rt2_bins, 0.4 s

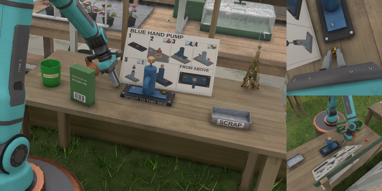R 593 -293 664, -7 -45 -89, -99 15 0, 15. Camera -863 -533 1437, 87 7 -49, 12 -99 8

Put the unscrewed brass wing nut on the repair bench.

0 128 129 124 128 128 128 255
